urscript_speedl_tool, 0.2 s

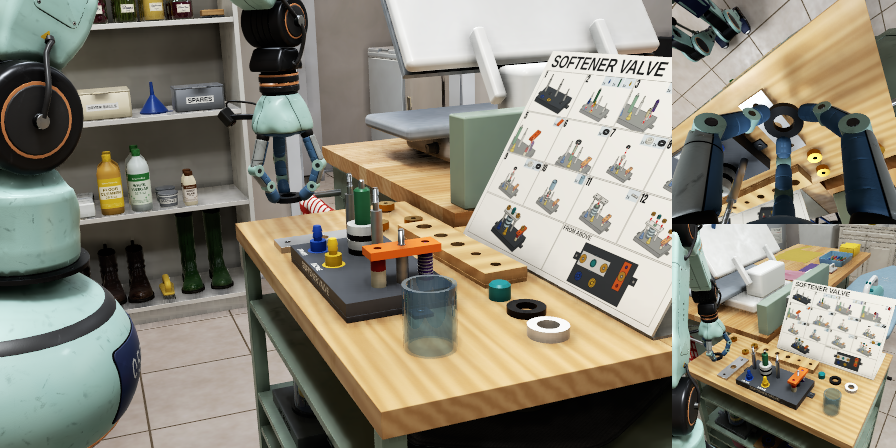R -89 262 1163, 0 100 0, 73 0 69, 36, tips 0 -25 146, 23 13 146, -24 13 146. Base. Camera 340, -1 26 96, 100 5 0

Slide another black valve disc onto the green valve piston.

speedl(in_tool([-0.164, -0.019, -0.156, 0.01, -0.02, 0.43]), a=5)
rq_move(216)
set_thumb([0.000, 0.000, 0.000])
set_index([0.000, 0.000, 0.000])
set_middle([0.000, 0.000, 0.000])
set_base([0.000, 0.000, 0.00])
